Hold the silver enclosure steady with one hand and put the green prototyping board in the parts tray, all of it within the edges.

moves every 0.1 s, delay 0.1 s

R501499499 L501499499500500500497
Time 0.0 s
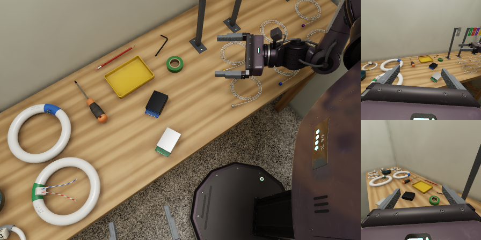C569 R527667365402516510510496599110e604588384 L478655255470518594595508529110e530590141

R498502496501498499500 L501503503499502500500
R494506491502494496494 L502508508497504500493
R489511485503490494500 L502514513495506500500
R485514481503487492490 L502519518494508500495
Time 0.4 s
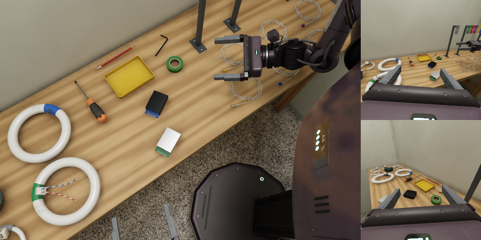C569 R525668363402520505503493600106e603587385 L478657257474521594596509525103e529592141

R484515479504486491500 L503521520493510500500
R485515479504485491496 L504522520492510500495
R486515478504485491500 L504523521492510500500
R486515478504485490496 L504523521492510500495
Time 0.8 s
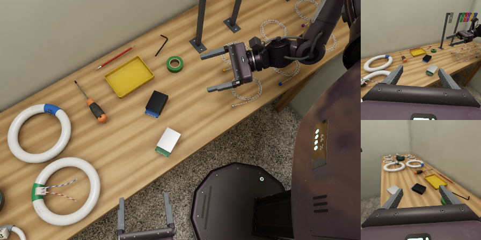C569 R517676353408534483478488597096e596584388 L479668268489532594599510508093e521601149

R486516479504485490500 L503522520491511500500
R486516479504485491497 L503522520491511499494
R486515479504485491500 L503522521492510499500
R486515479504485490496 L504523520492510500495
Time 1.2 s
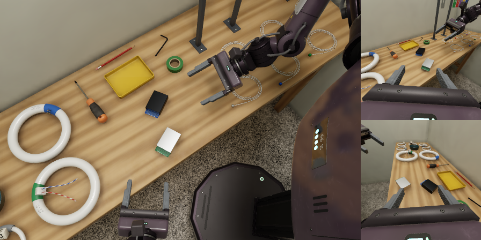C569 R510684343419548466455487588089e592583390 L480678277505544590599509490082e511607159

R487516479504485490500 L503522520492510500500
R487516480504485491496 L504522520492511500495
R488515480504485491500 L504522520492511500500
R488516480504485490500 L504522520492510500500
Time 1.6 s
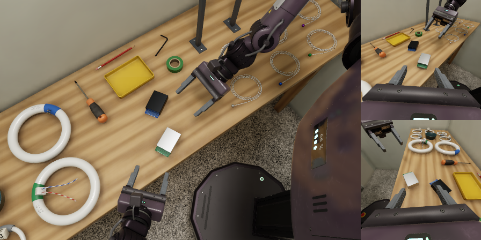C569 R504691335435560453435489575081e589588389 L481689286519554582596507473072e502610174

R488517480505485490500 L504521519492510500500
R488516480505485490500 L504520519492510500500
R490515481504486490500 L504518517492509500500
R491514482504487491500 L504515515493508500500
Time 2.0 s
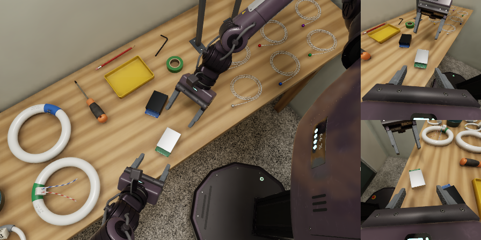C569 R498699326456572446419495559081e583600386 L483698295531563571591502459072e494611191

R493511485503489493500 L503512512495506501500
R496508489502492495500 L504509508497504501500
R499504493501496497500 L503504504498503500500
hold
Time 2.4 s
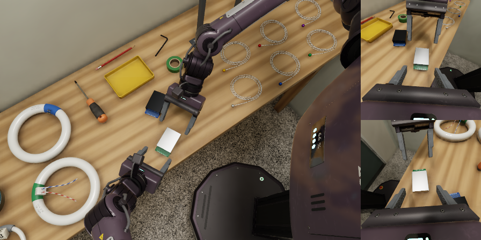C569 R496702322469576443412500548081e577606383 L484702299535567566588500453072e493611200

hold
R501499499501500500500
hold
hold
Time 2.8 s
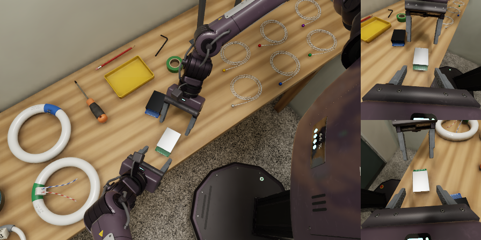C569 R496703322469577444412500548081e576607382 L484702300536567565588500452072e492611201

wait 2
L502499498
hold
R501499498
hold
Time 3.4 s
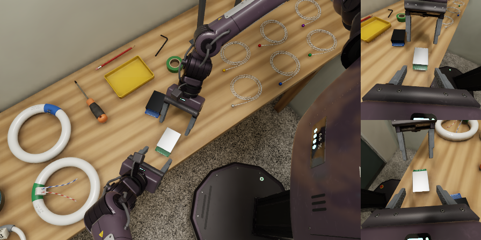C569 R496703322469577444412500548081e576607382 L484702299536567565588500452072e492611201

R501499499
R501500498500500500492 L501500500500500500497
R499506495 L502505502
R497513492499500500485 L504511505
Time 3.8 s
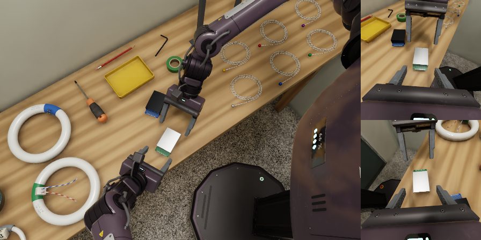C569 R496704321469577444412500548081e576608382 L484703300536567565588500452071e492612202

R496515491 L504514506500499500493
R497513492 L504512505500499501494e499502514
R498510494 L503510504500500501500
R499508494 L503508503
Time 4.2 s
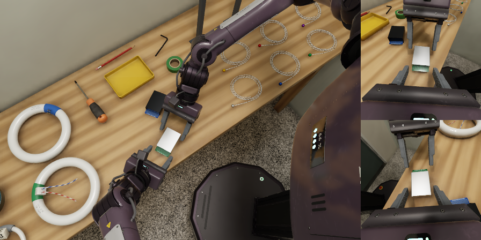C569 R494709318469576443412501548066e574612379 L485708302535567565588500452063e493613206

R499505496 L503507502
R500502497500500501474 L502505502
L501503501
L502501500
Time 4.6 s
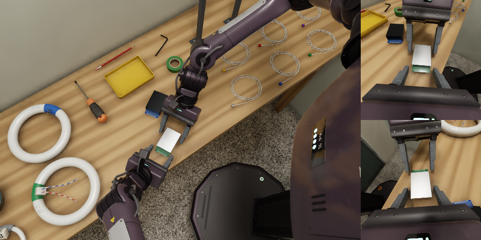C569 R494711317469576443412500548066e573614377 L486712304535567565588500452063e494614210

L501500499
L501500499500500500472
L501499499
hold
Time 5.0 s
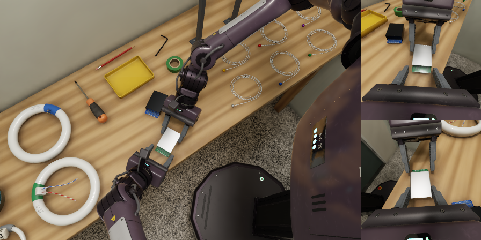C569 R494711317469576443412500548053e573614377 L486712304535567565588500452063e494614210

hold
hold
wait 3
L499499497
L498499494
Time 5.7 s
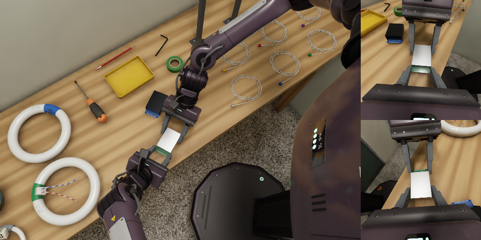C569 R494711317469576443412500548053e573614377 L486712304536567565588500452049e494614210

L496499490e496495497
L495499488e495494496
L493499485
L492499483
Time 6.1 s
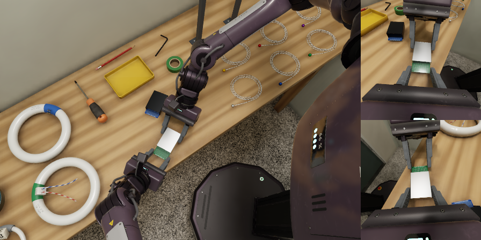C569 R494711317469576443412500548053e573614377 L484712300535567565588500452049e493612207

L491499482
L491499482
L492499484
L494499487
